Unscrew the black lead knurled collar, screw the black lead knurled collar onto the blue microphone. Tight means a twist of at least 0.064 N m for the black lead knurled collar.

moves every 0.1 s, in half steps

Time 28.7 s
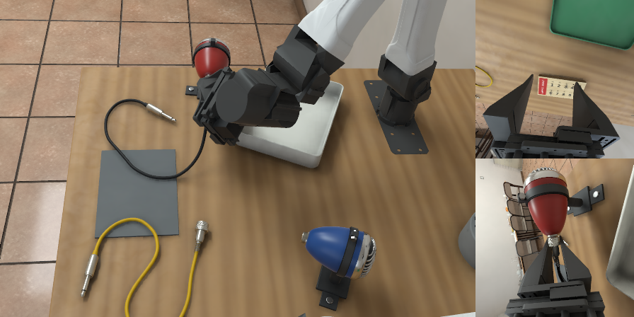C548 R499647424433557548566575503018 L520640278501600501510501401075

R592528514498498315500
R587512509497498320500
R576502506494500335500
R546500501
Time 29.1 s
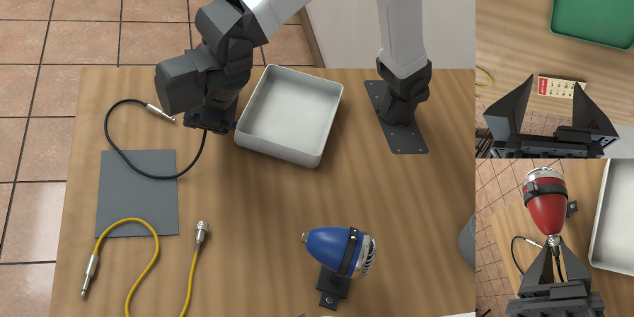C548 R501650424487588546599514502018 L520640278501600501510501401075

R514498497497500429530
R475488490498502507500
R445476485498504577500
R439464486499508628500
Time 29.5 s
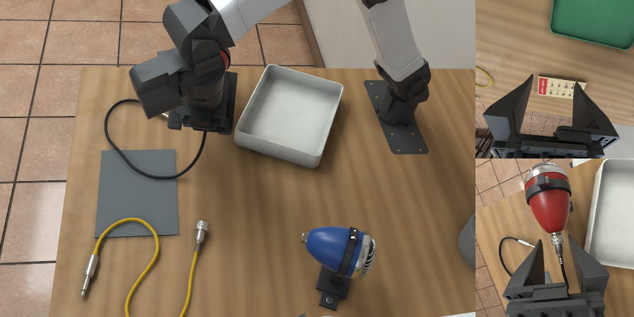C548 R500650424494588546600507501048 L520640278501600501510501401075

R438440484498512667500
R442420481493514689500
R451412483490516692500
R467418492490518676500
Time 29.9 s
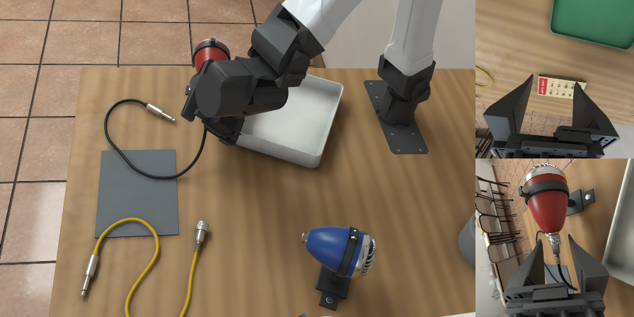C548 R499646424438563547572570502048 L520640278501600501510501401075

R481424498490516653500
R490436500493512623500
R499450502497510597500
R502478501501506562500
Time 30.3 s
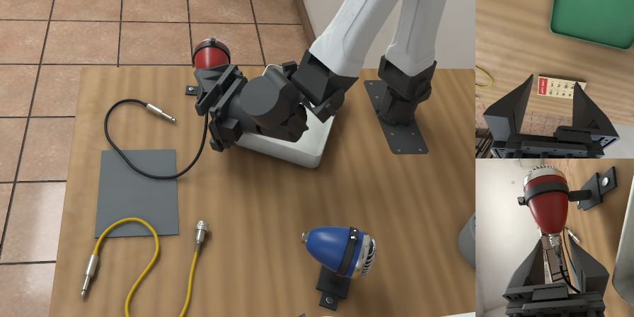C548 R499644425417525549529596501048 L520640278501600501510501401075

R506506501507502527466
R505518503505498495500
R503522503503496468500
R519542510502496432500
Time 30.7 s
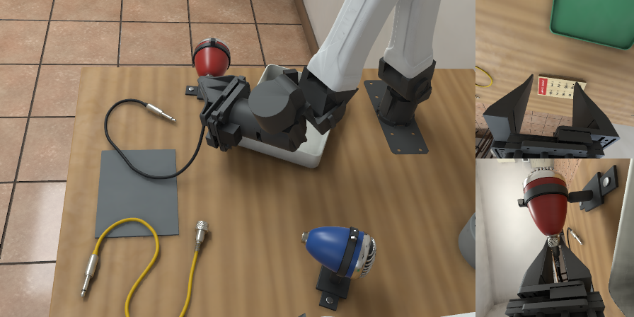C548 R499645425416521550526597502018 L520640278501600501510501401075

R537550516502496399500
R556554517502498368494
R573554519501498345500
R582542517500498325500
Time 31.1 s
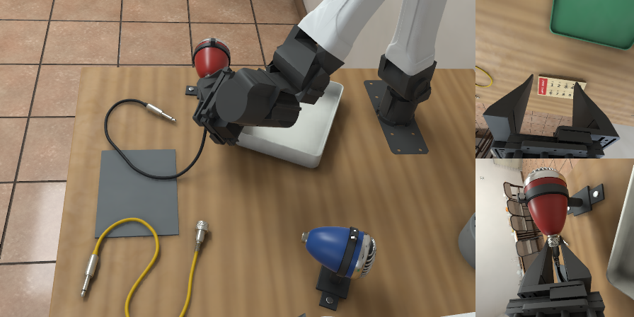C548 R499647425433557548566575502018 L520640278501600501510501401075

R590528515498498315500
R585514510499498319500
R574502507495498337500
R545498499495500378500
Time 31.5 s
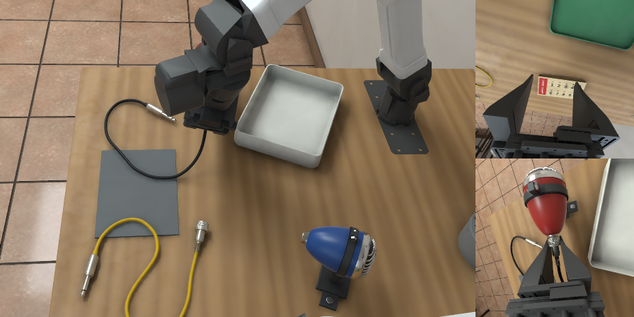C548 R501650424487588546599513502018 L520640278501600501510501401075

R515500494495500423500
R504498493
hold
hold
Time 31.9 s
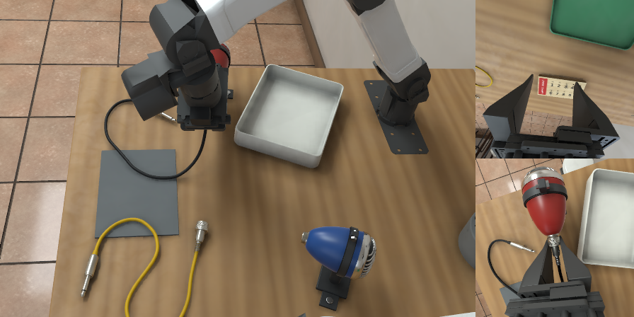C548 R502650424509589546599489501018 L520640278501600501510501401075

R496496493
R492494492499498504530
R468486485498502544500
R439474480500504593500
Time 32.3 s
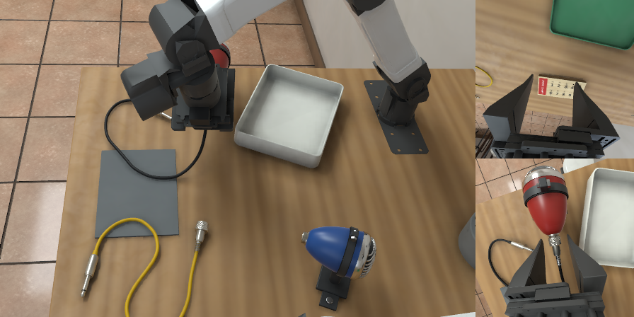C548 R501651424506589546600492501048 L520640278501600501510501401075

R429458478500508642500
R429436478496512676500
R434422481492516694500
R447416486488518694500
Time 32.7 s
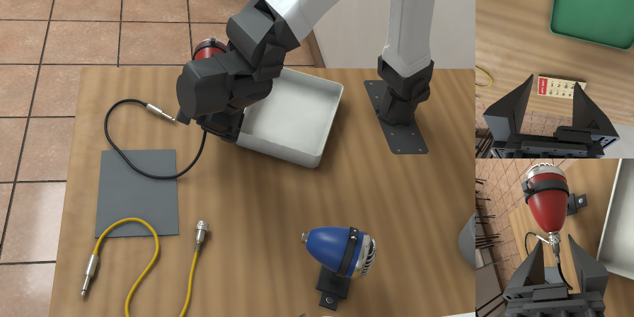C548 R499647423452574547585553503048 L520640278501600501510501401075

R466418494488518678500
R483422498491516657500
R492434500493512629500
R500448502496510602500
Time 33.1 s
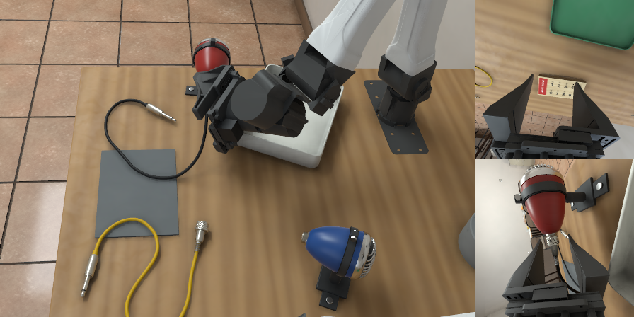C548 R499644424419533549538592501048 L520640278501600501510501401075

R503474503500506566500
R507502502506502532466
R505514503506498499500
R502520501502496473500
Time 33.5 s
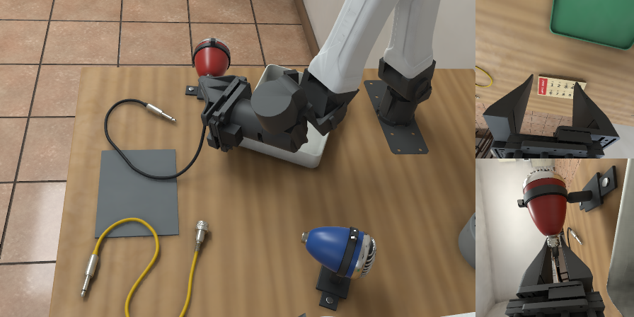C548 R500644425415518550522597502018 L520640278501600501510501401075

R516536506501496436500
R536548514500498401500
R555554515501498370500
R572554517501500347494
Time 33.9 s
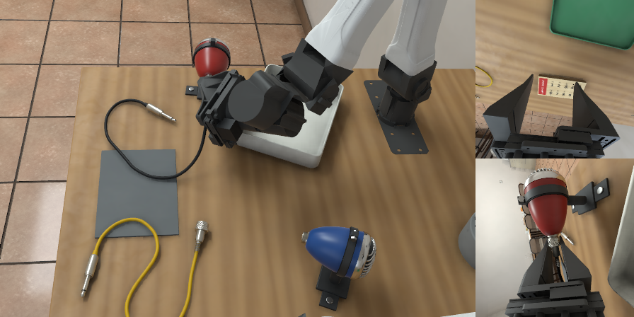C548 R499646425425544549552585502018 L520640278501600501510501401075

R584544516500498327500
R590528513498498315500
R587516509497498320500
R576504506496498332500
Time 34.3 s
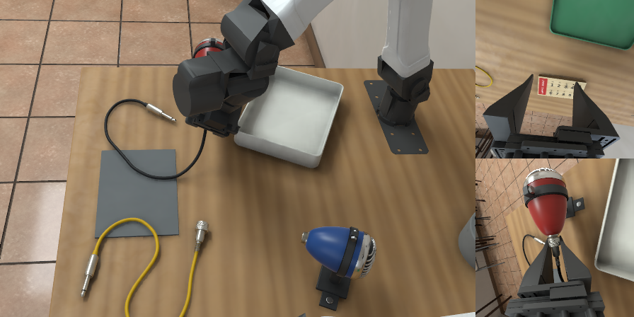C548 R500649424471583547595532502018 L520640278501600501510501401075

R546502503495498371500
R511502501495500421530
R474492494498502499500
R441480486499504572500
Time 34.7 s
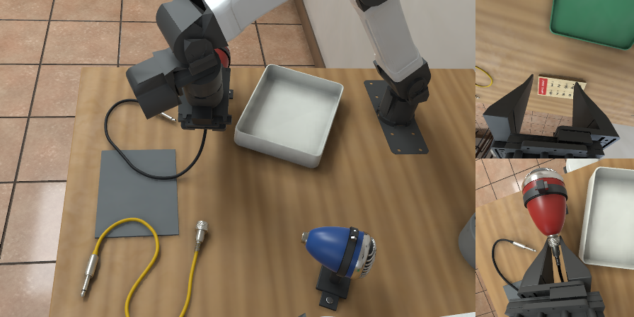C548 R502650425504589546600495501018 L520640278501600501510501401075

R427464481498508632500
R427444481495512672500
R437424478491514690500
R448412480488516694500
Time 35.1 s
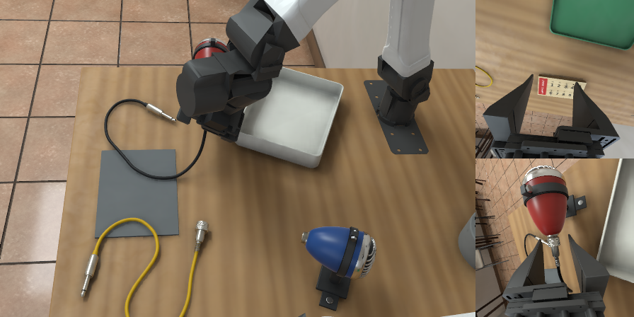C548 R500648424460579547590544503048 L520640278501600501510501401075

R464416488489518680500
R483422496491516657500
R492434500494514627500
R501448504496510600500
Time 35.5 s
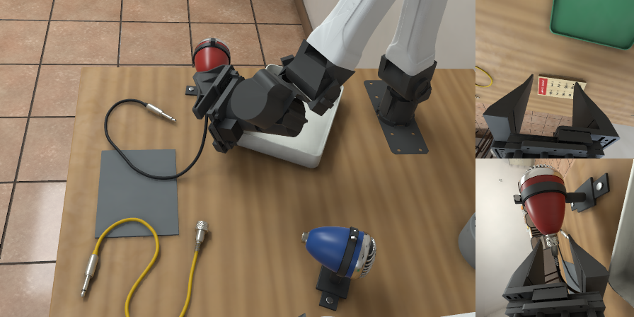C548 R499645424419533548538592501048 L520640278501600501510501401075

R503474503500506566500
R507504504506502532466
R505518503506498499500
R502522500503496472500
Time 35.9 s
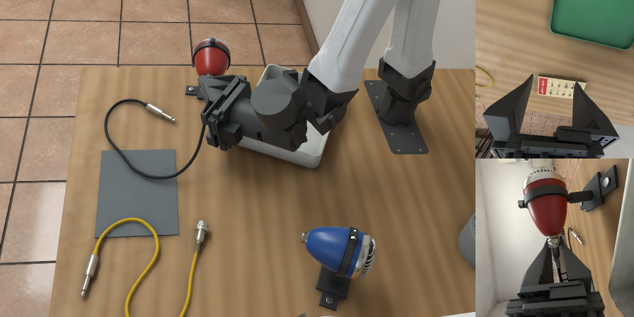C548 R500644425415518550522598502018 L520640278501600501510501401075

R517540502502496434500
R535548510502496401500
R555554513501498370494
R574552515501498347500
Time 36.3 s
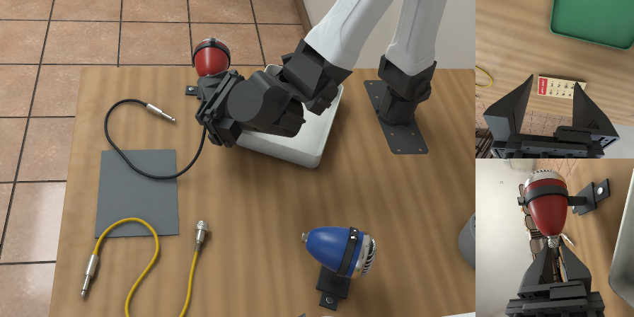C548 R499646425425544550552586502018 L520640278501600501510501401075

R584542514499498327500
R592528512498496315500
R587514509496498318500
R575502504496498332500
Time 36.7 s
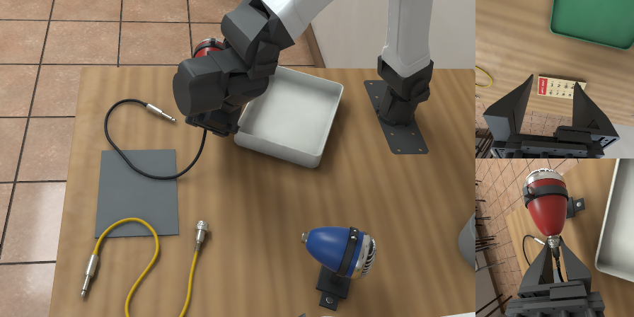C548 R500649424471583547595532502018 L520640278501600501510501401075

R548500501495498371500
R518500498496500417500
R505498495497500453500
R501498494497498478500
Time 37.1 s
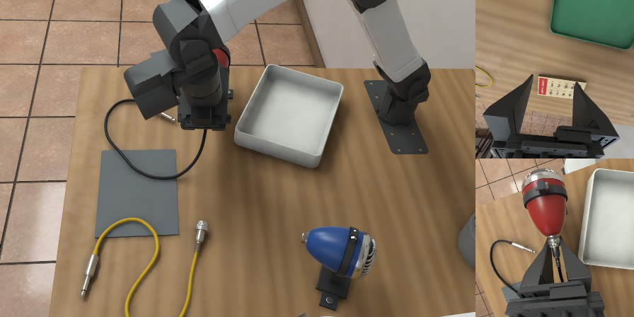C548 R502650425507588546600492501018 L520640278501600501510501401075

hold
hold
R464486486497502548530
R435474479497504597500
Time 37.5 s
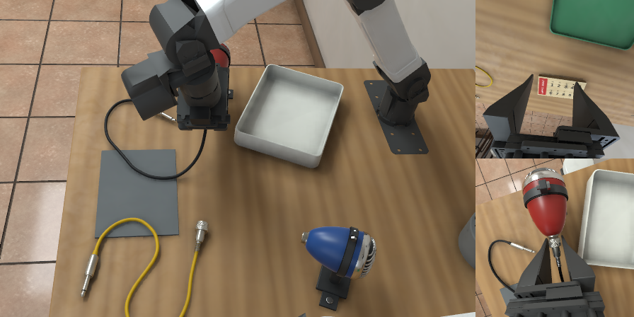C548 R502650425509588546599489502025 L520640278501600501510501401075

R424456477497510647500
R426432475495512680500
R433418477493516695500
R449416484490518694500
